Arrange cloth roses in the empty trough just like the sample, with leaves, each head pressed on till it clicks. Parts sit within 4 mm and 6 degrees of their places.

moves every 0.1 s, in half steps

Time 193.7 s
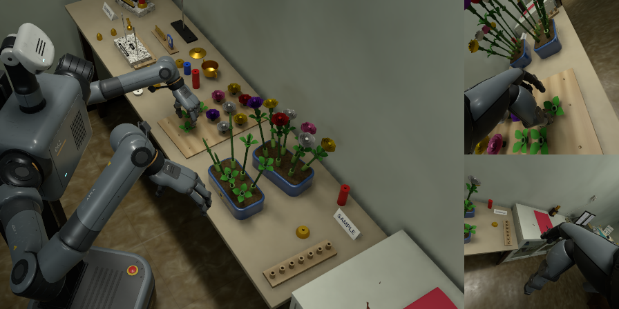C549 R472767449500600500598500480096t517487622i529606623m506607625r482607621e399762393 L461873621500600500419500559033t517487623i527421625m506456575r487460566e361832604

L500502500
L498516502500498500500
L498530504e503508488
L498538504
L498538500
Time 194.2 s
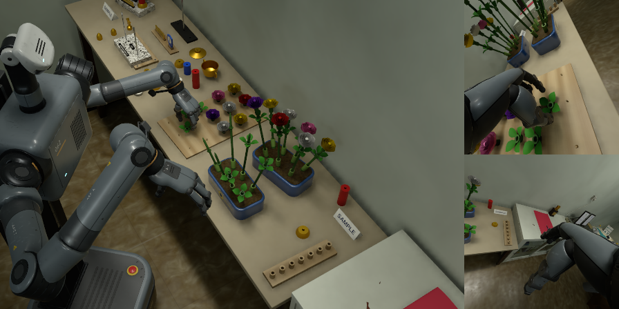C549 R472767449500600500598500480096t517487622i529606623m506607625r482607621e399762393 L461879621500600500419500558033t517487623i527421625m506456575r487460566e362833602

L498538500
L500532500
L500518500
hold
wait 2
L500500500t500494500i500505500
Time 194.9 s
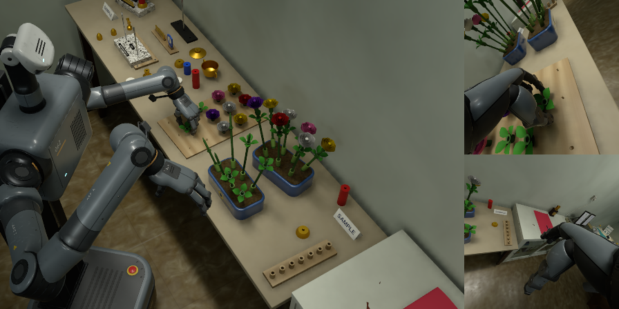C549 R472767449500600500598500480096t517487622i529606623m506607625r482607621e399762393 L461885621500600500419500558033t517487623i527421625m506456575r487460566e362834601

hold
Lt500494500
Lt500496500i500504500
Lt500497500i500504500
Lt500497500i500504500
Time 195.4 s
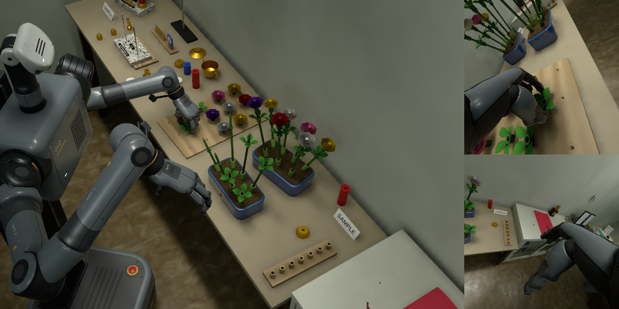C549 R472767449500600500598500480096t517487622i529606623m506607625r482607621e399762393 L461885621500600500419500558022t517480623i526428625m506456575r487460566e362834601

Lt500496500i500504500
Lt500496500i500504500
Lt500496500i500504500
Lt500496500i500504500
Lt500496500i500504500
Lt500499500i500501500
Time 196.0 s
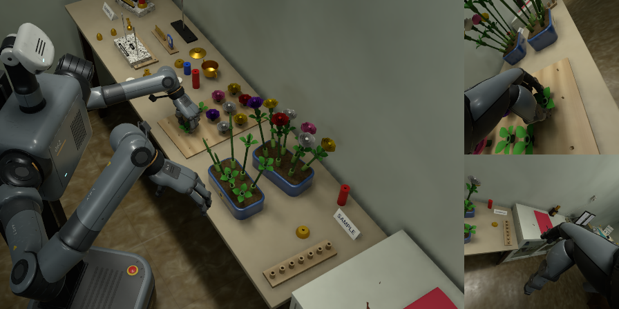C549 R472767449500600500598500480096t517487622i529606623m506607625r482607621e399762393 L461885621500600500419500558014t517475624i525433625m506456575r487460566e362834601

Lt501495499i500505499m500500498r500499499
Lt501491498i500509498m500500497r500500497
Li499509497
Lt500490498i499510497m500500497r500500497
Lt501490498m500500497r500500497
Lm500500497r500500497
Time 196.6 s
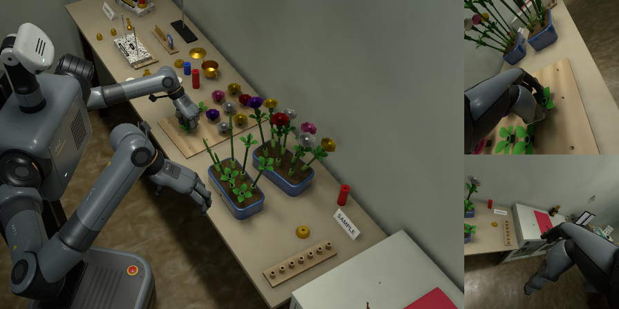C549 R472767449500600500598500480096t517487622i529606623m506607625r482607621e399762393 L461885621500600500419500558010t516473623i525436624m506456570r487460562e362834601

Lm500500497r500500497
L500492500
L500478500m500500497r500499497
L502464496500506498500
L503456488499516494500m500500497
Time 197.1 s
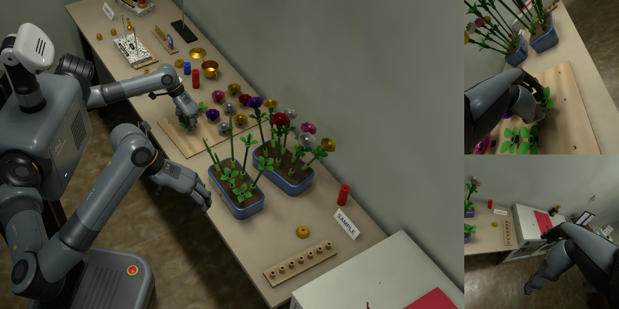C549 R472767449500600500598500480096t517487622i529606623m506607625r482607621e399762393 L461880621501600500420500559010t516472623i525436624m506456566r487459558e362833602

L506448479499524490500m500500497r500499499
L511440471501530488500
L516436466501532488500
L520438462501532488500
L524442459501534488500
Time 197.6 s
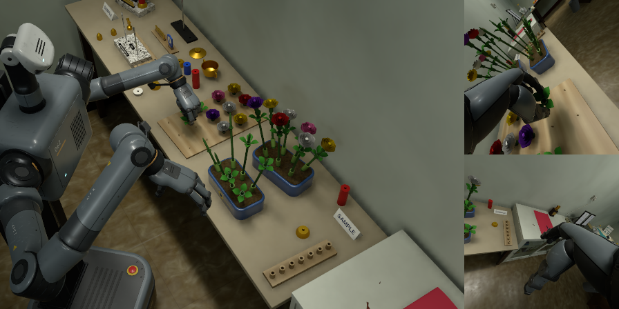C549 R472767449500600500598500480096t517487622i529606623m506607625r482607621e399762393 L464865613512599500439507579010t516472623i525436624m506456563r487458557e363831607

L525446455501534488500e530500515
L525450451500534486500
L522452447500534486500
L518454446499532488500
L512454444499532488500
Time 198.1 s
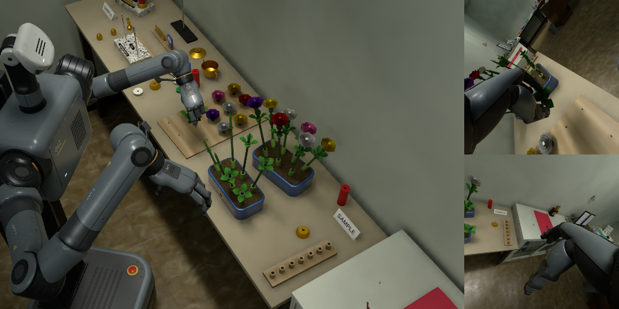C549 R472767449500600500598500480096t517487622i529606623m506607625r482607621e399762393 L471851599523597495467512594010t516472623i525436624m506456563r487458557e371830611

L508452443501534488500
L506452443500534486500
L506452443500534486500
L504454443501534488500
L504452443501534488500t503491498m500499500r500499499
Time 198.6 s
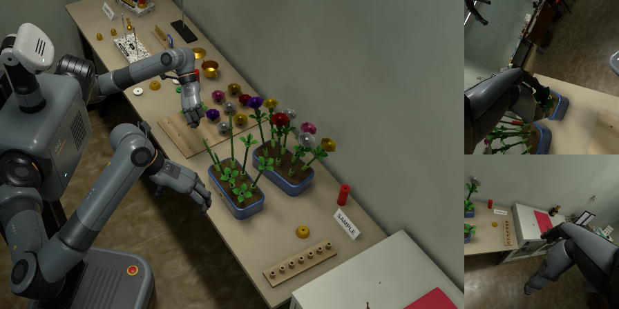C549 R472767449500600500598500480096t517487622i529606623m506607625r482607621e399762393 L472838583532594488500513599010t516472623i525436624m506456563r487458557e379829614

L502452443501532488500
L502456445501530488500
L501462452499528490500
L502476464499520492500
L506498479500510496500
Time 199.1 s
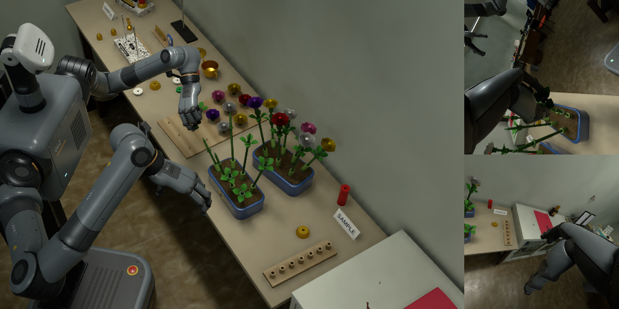C549 R472767449500600500598500480096t517487622i529606623m506607625r482607621e399762393 L473827569537590479527511596011t517472623i525436624m506455563r486457556e389828616

L507510491500504498500
hold
hold
hold
L508516501498500502500
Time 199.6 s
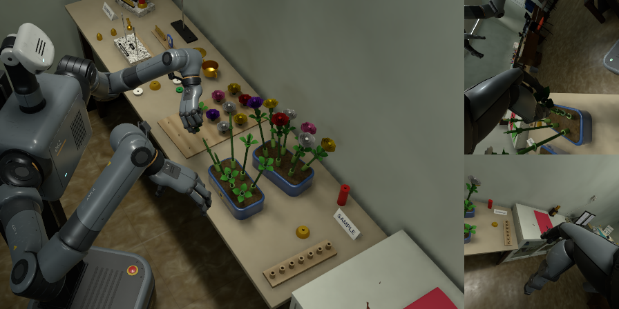C549 R472767449500600500598500480096t517487622i529606623m506607625r482607621e399762393 L474828568538590479529510595011t517472623i525436624m506455563r486457556e390828615

L516532502
L518536500
L516530498e505508489
L508518499
hold
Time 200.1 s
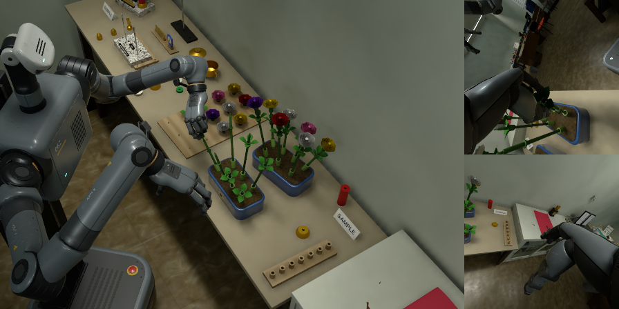C549 R473767449500600500598500480096t517487622i529606623m506607625r482607621e399762393 L477836568537590478529512595011t517472623i525436624m506455563r486457556e391829614

hold
hold
L500500500
L502504498
L504508498
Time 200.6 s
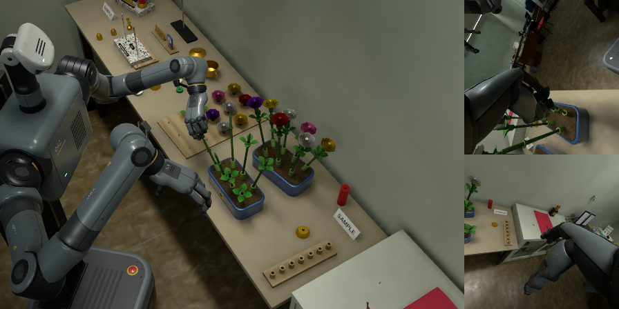C549 R472767449500600500598500480096t517487622i529606623m506607625r482607621e399762393 L478837568537590478529511595011t517472623i525436624m506455563r486457556e391830613

L504510498
L504510498502502500500
L504510498
L504508498
L504508498
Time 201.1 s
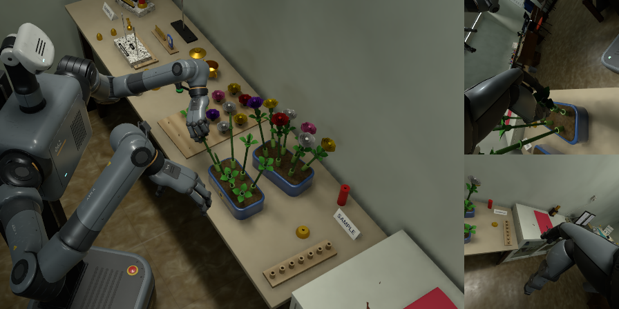C549 R472767449500600500598500480096t517487622i529606623m506607625r482607621e399762393 L479839567537591478530511595011t517472623i525436624m506455563r486457556e391830613

L504508498
L506510497
L506510495
L504510496
L504508498
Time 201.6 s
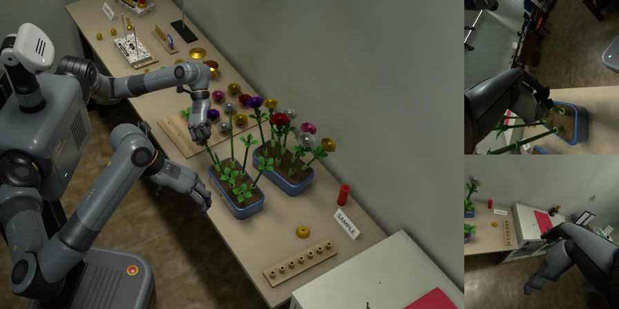C549 R472767449500600500598500480096t517487622i529606623m506607625r482607621e399762393 L480842566537591478530511595011t517472623i525436624m506455563r486457556e392830613

L504508500
L504510498
L504510498t500491498
L504510498
L504510498
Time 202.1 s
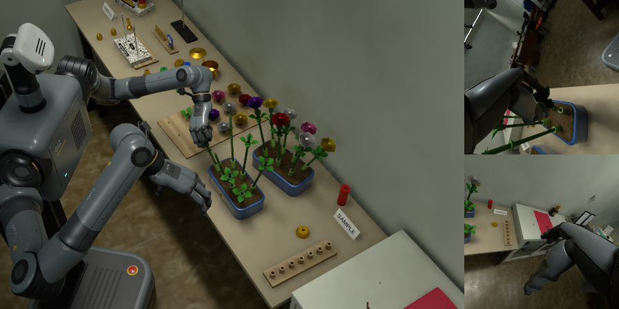C549 R472767449500600500598500480096t517487622i529606623m506607625r482607621e399762393 L481844566537590478530511595010t516472623i525436624m506455563r486457556e392830612

L502510498
L502508498
L504510498
L504510498
L504510498
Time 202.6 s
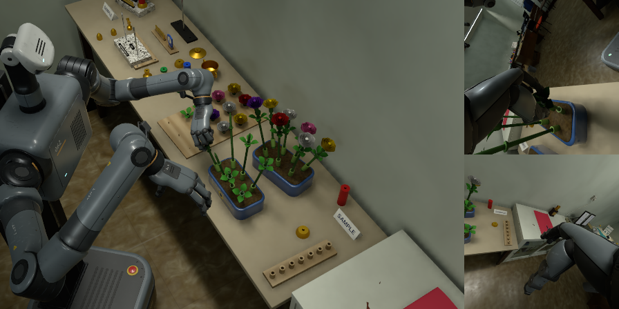C549 R472767449500600500598500480096t517487622i529606623m506607625r482607621e399762393 L482847565537591478530511595010t516472623i525436624m506455563r486457556e392831611

L504508498
L504506498t503491498
L502506500
L502506500
hold
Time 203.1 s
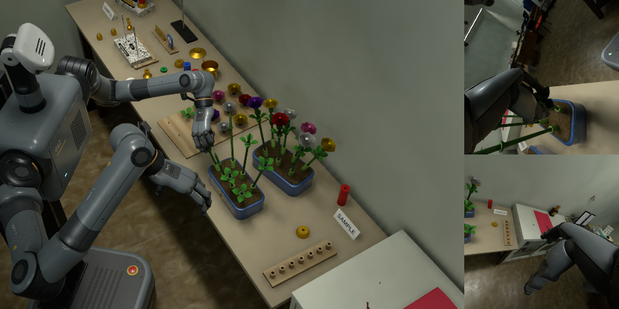C549 R472767449500600500598500480096t517487622i529606623m506607625r482607621e399762393 L483849565537590478530511595010t517472623i525436624m506455563r486457556e392831611

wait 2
Lt501496499i500504499
Lt499500500i500501500
Lt500501500i500499500
Lt500501500i500499500
Lt500502500i500498500
Lt500503500i500497500
Lt501509500i501490500m500501504r500501504
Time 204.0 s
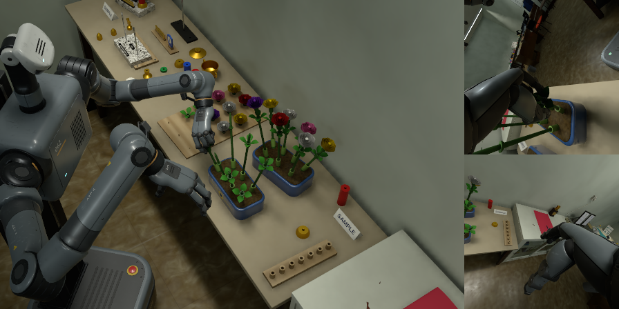C549 R472767449500600500598500480096t517487622i529606623m506607625r482607621e399762393 L483849565537590478530511595014t516475623i525433624m506455563r486457556e393831611

Lm500502507r500503506
Lt500506500m500502507r500503507
Lm500500506r500501506
Lm500499505r500500505
hold
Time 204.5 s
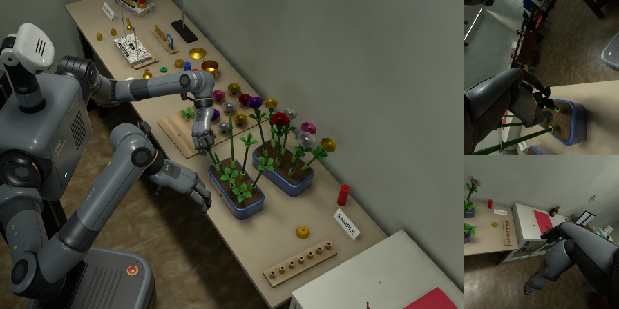C549 R472767449500600500598500480096t517487622i529606623m506607625r482607621e399762393 L483849565537590478530511595027t517483623i526424624m506456573r487460565e393831611

hold
Lm500500501
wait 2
L496492502
L491476505
L485464508
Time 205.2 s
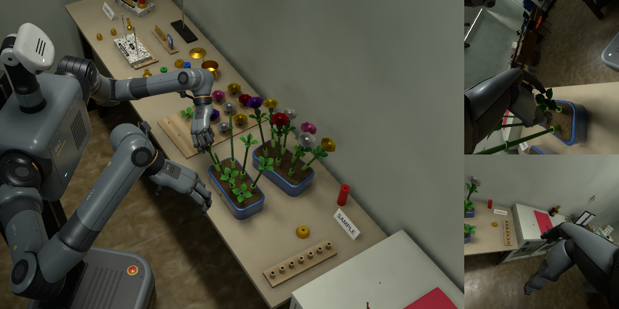C549 R472767449500600500598500480096t517487622i529606623m506607625r482607621e399762393 L482847565537591478530511595027t517484623i526424624m506456575r487460566e392831612

L483458510
L481456510
L483454510
L485446510
L485434508
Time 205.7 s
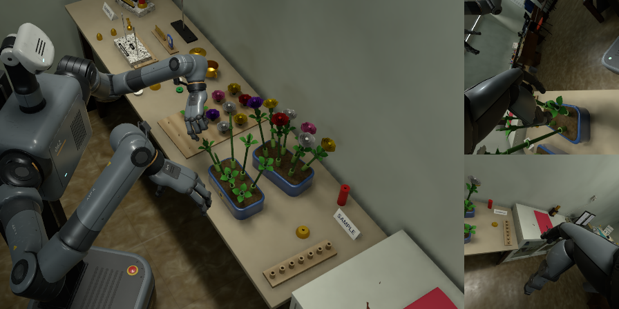C549 R472767449500600500598500480096t517487622i529606623m506607625r482607621e399762393 L477834568537590478530510595027t517483623i526424624m506456575r487460566e391829615

L489434505
L494446505
L496464502e512486513
Le505490509
hold
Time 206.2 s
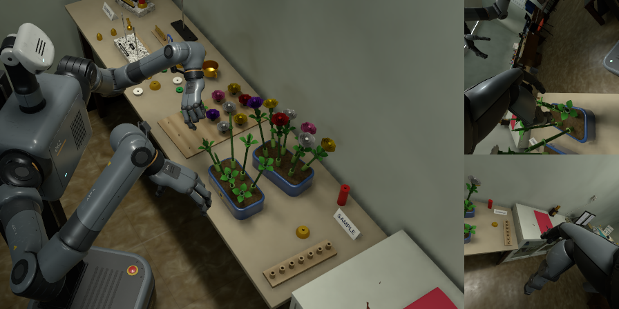C549 R472767449500600500598500480096t517487622i529606623m506607625r482607621e399762393 L475822569537591479530510595027t517483623i526424624m506456575r487460566e395825618

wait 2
Lt500501501i500498501m500500501
Lt500507501i501491502m500499511
Lt500517501i501484502m500485534
Lt500524499i502476499m500463546
Lt500522498i502479497m500442537
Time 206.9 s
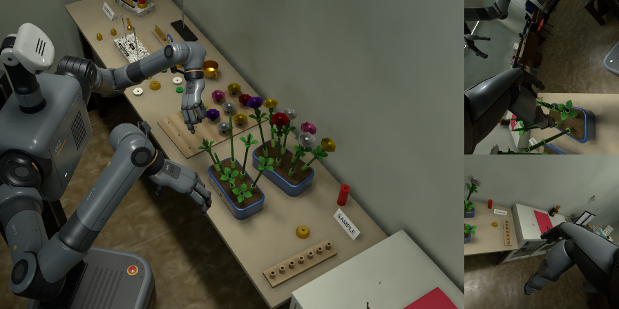C549 R472767449500600500598500480096t517487622i529606623m506607625r482607621e399762393 L475822569537591478530511595057t516499625i528407627m506444609r487460566e395825618

Lt500514497m500456516
Lm500473501
Lm500488498
Lm500493500
hold
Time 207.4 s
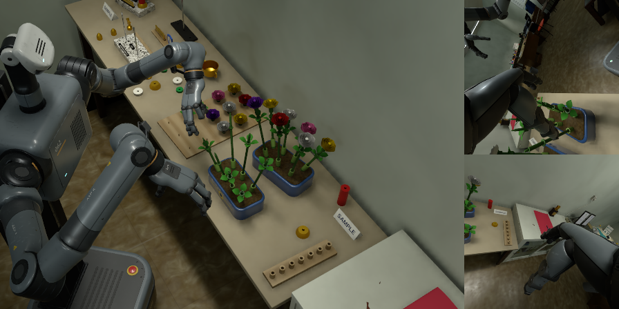C549 R472767449500600500598500480096t517487622i529606623m506607625r482607621e399762393 L475822569537591478530511595096t516513622i529394623m506393624r487460566e395825618

hold
hold
L500500504498498502500t501498501
L502508520496492502500t500487502i499506501m500506500
L504518538494484505500t500482502i499511501m500512500
L504528556493476507500t500485501i499511501m500511500
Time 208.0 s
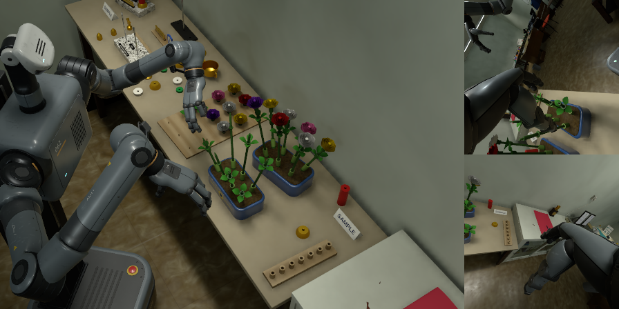C549 R472767449500600500598500480096t517487622i529606623m506607625r482607621e399762393 L476825575536591478521514597080t517499624i528403625m506401625r487460566e392826617

L504534568491470509500t500490500i499512500m500511500
L504536572491468511500t500496500i499511500m500511500
L506536572491468511500t500494500i500502500m500502500
L506536572491468509500t500491500i500501500m500502500r500500498
L504538572491468509500t500499500i500502500m500504500r500500501
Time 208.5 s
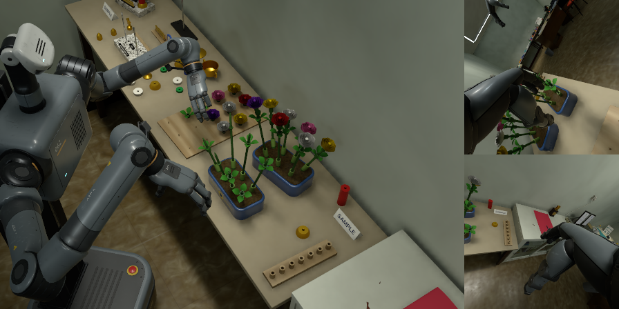C549 R472767449500600500598500480096t517487622i529606623m506607625r482607621e399762393 L478835594533592480491524597061t517488624i527412625m506410625r487460566e383828616

L502538572491468509500t500500499i500503500m500503500r500500501
L502538572491468509500t500504500i500501500r500500501
L502540570491468509500i500501500m500501500
L500542570491468509500t500502500
L500542568491468509500
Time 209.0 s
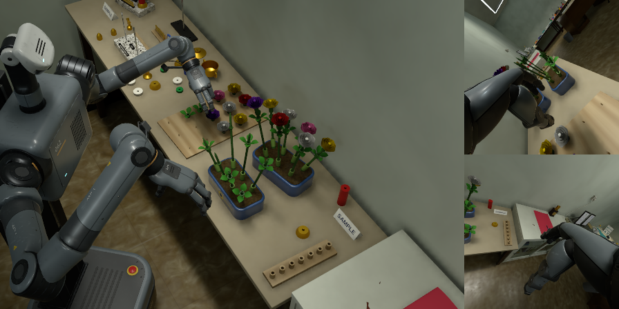C549 R472767449500600500598500480096t517487622i529606623m506607625r482607621e399762393 L478845612531593481463531588061t517491624i527415625m506414625r487460567e378829614

L502544568491468509500
L501546566491468511500
L501548566491468511500
L503548564491470509500
L505548562491470509500
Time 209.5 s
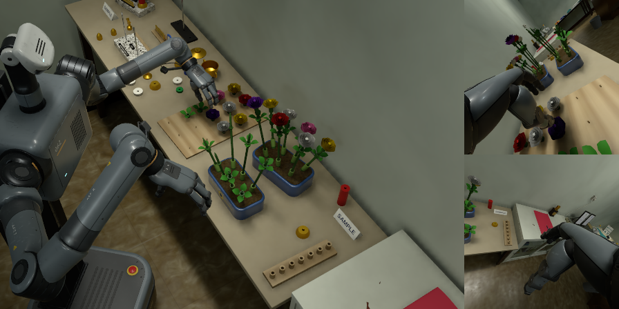C549 R472767449500600500598500480096t517487622i529606623m506607625r482607621e399762393 L479859632527594480434533568061t517492623i527415625m506414625r487460567e378830613

L504542554493472507500
L503536542495478507500
L504532522498486504500
L506526503
L504516498
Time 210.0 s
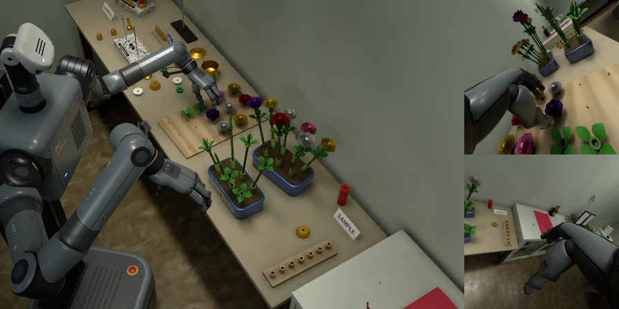C549 R472767449500600500598500480096t517487622i529606623m506607625r482607621e399762393 L481868639526594480424533556061t517492623i527415625m506414625r487460567e381831612

hold
hold
hold
L504516496
L507534491
L509540491
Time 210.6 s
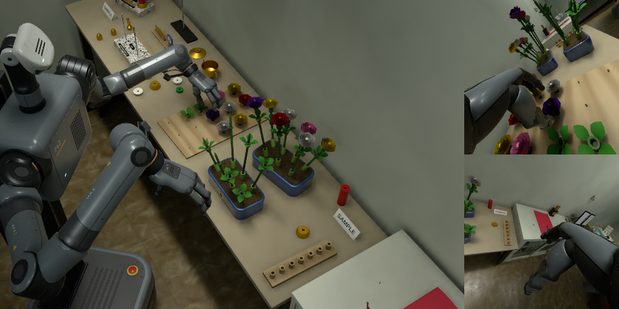C549 R472767449500600500598500480096t517487622i529606623m506607625r482607621e399762393 L481872638526595480424533557061t517492623i527415625m506414625r487460567e382831611

L509540491
L509538493
L509532493
L506518495
hold
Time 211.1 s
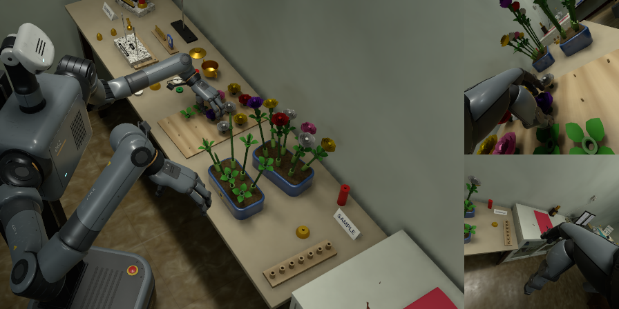C549 R472767449500600500598500480096t517487622i529606623m506607625r482607621e399762393 L484880636526594480424533557061t517492623i527415625m506414625r487460567e385833610

hold
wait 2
Lt500497500i500502500m500503500
Lt500495500i500504500m500505500
L500500500t500495500i500504500m500505500
Lt500495500i500505500m500505500
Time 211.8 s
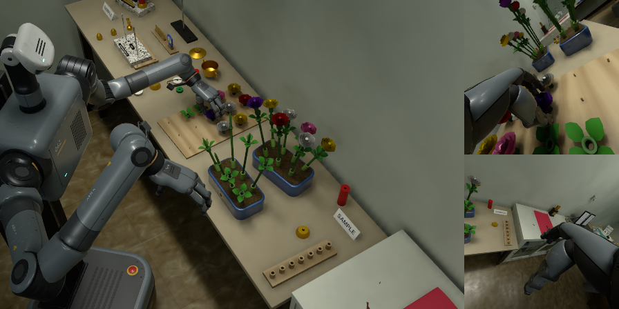C549 R472767449500600500598500480096t517487622i529606623m506607625r482607621e399762393 L484880636526595480424533557053t517488623i527418625m506418625r487460567e385833609

Lt500496500i500505500m500506500
Lt500496500i500505500m500506500
Lt500496500i500505500m500500499
Lt500496500i500501500
Li500502500m500504499
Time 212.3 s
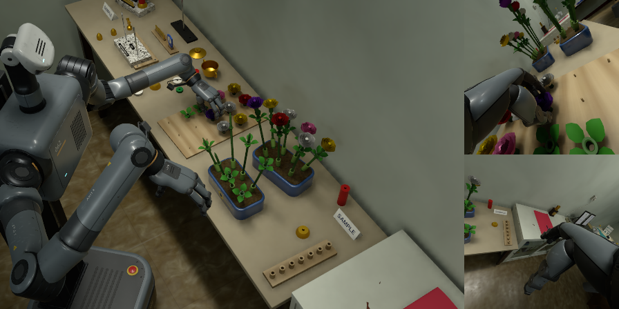C549 R472767449500600500598500480096t517487622i529606623m506607625r482607621e399762393 L484880636526594480424533557045t517483624i526423625m506421624r487460567e385833609

Lt501487498i499507499m500509499r500500498
Lt502478495i499513497m500514497r500500497
Lt502476494i499514497m500514496r500500497
Lt502475494i499515497m500515496r500500497
Lr500500497
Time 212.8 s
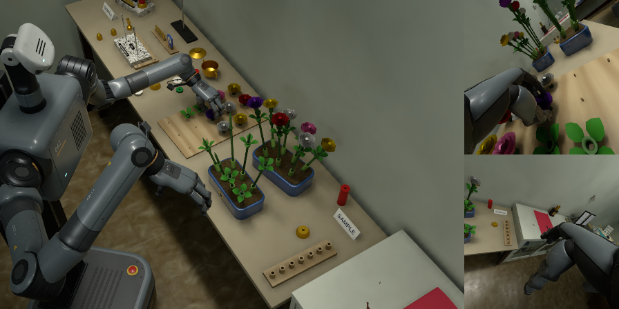C549 R472767449500600500598500480096t517487622i529606623m506607625r482607621e399762393 L484880636526595480424533557038t517479623i526425624m506425624r487460564e385833609

Lm500514496r500500497
Lr500500497
hold
L500496500r500499497
L500478500
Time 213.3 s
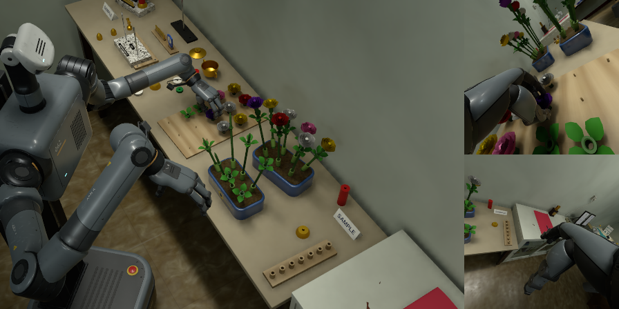C549 R472767449500600500598500480096t517487622i529606623m506607625r482607621e399762393 L484880636526595480424533557033t517477623i526428624m506427624r487460559e385833610

L502454496500502500500
L504428483r500499499
L507412469500504502500
L509406457502508504500t502477494i499514497m500515496r500499499
L512406446503510506500
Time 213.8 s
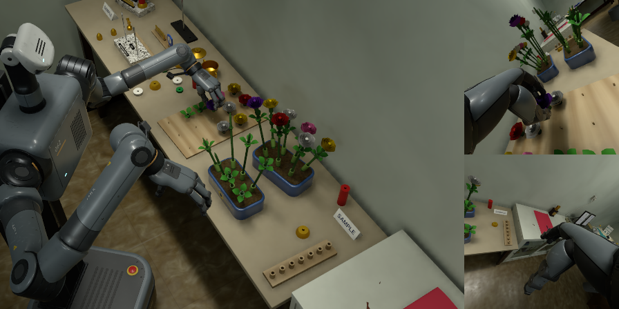C549 R472767449500600500598500480096t517487622i529606623m506607625r482607621e399762393 L485861630524595481426531560032t517476623i526428624m506427624r487458557e382831612

L514408442501510506500
L515410440500510504500
L517412438500510504500e526490513
L517412436503512506500e534488514
L519414433503512506500
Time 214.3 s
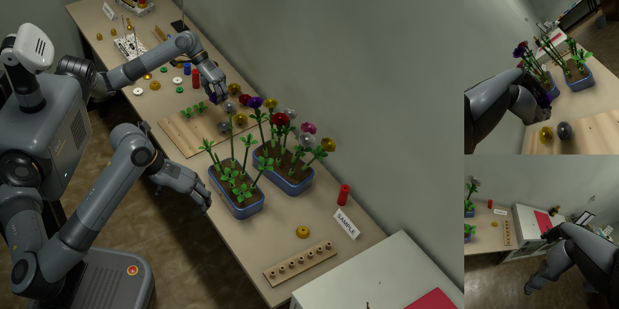C549 R472767449500600500598500480096t517487622i529606623m506607625r482607621e399762393 L488837614518597481431526567031t516477623i526430624m506428625r486458557e387828616

L520418431500510504500
L522420429500510504500
L524422429503510506500
L528424424503510506500
L531428422500510504500
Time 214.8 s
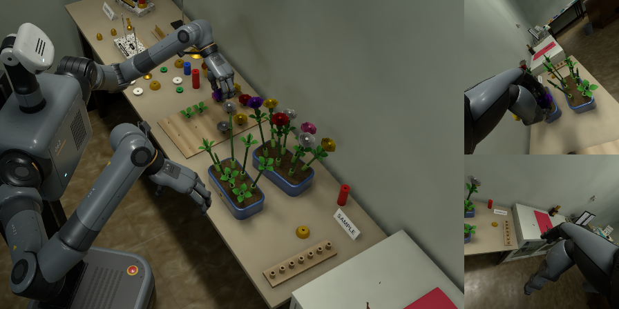C549 R472767449500600500598500480096t517487622i529606623m506607625r482607621e399762393 L494815594511598482436520574031t516477623i526430624m506429625r486458557e401821620

L535434420500510504500
L537440417503510506500
L541446415502510504500
L544452412500510504500
L548460412500510504500t502476493i499511497r500499500
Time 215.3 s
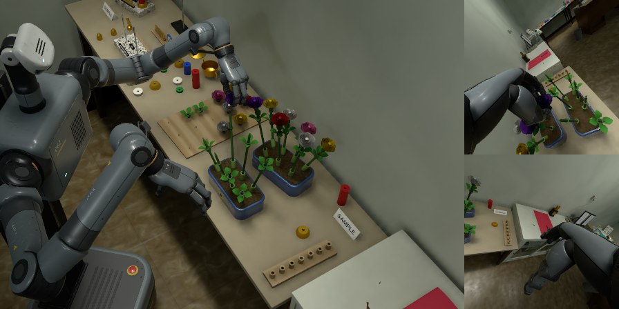C549 R472767449500600500598500480096t517487622i529606623m506607625r482607621e399762393 L504799571504599484443516581031t516477623i526430624m506429625r486458557e423810619

L554470409500510504500
L558482407500510504500
L560492407502510504500
L560500407502510502500
L562510408500510502500
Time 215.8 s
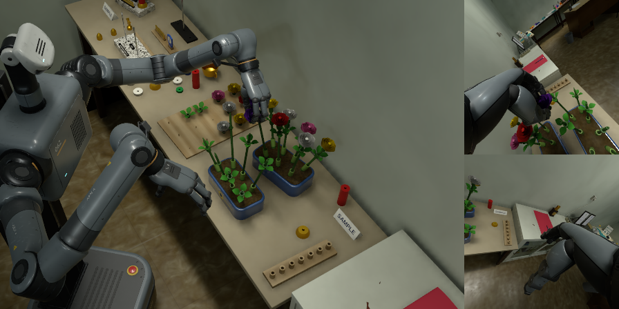C549 R472767449500600500598500480096t517487622i529606623m506607625r482607621e399762393 L519794546498599486450511586031t516476623i526429624m506428625r486457556e443800606

L562520410500510504500
L561528413500510504500
L552534426502508502500
L540538443
L521536469500502498500
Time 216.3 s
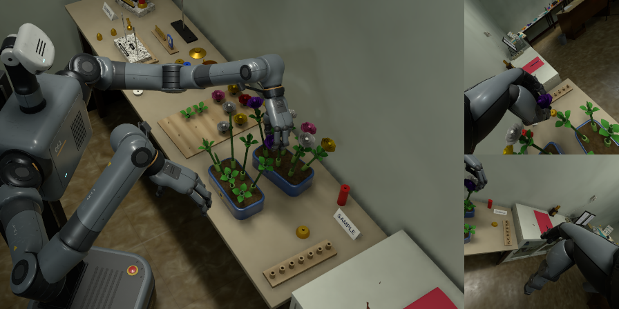C549 R473767449500600500598500480096t517487622i529606623m506607625r482607621e399762393 L533801526493599489456507590031t516476623i526429624m506428625r486457556e455794588

L505532491
L498520500
hold
hold
hold
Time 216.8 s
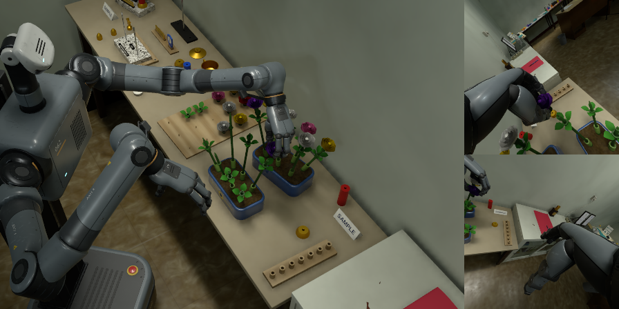C549 R472767449500600500598500480096t517487622i529606623m506607625r482607621e399762393 L534806525494599488457508590032t516477623i526429624m506428625r486457556e455796587

L498512500498500500500t503476493m500515494
L496522500496500500500
L496524502
L496520502
hold
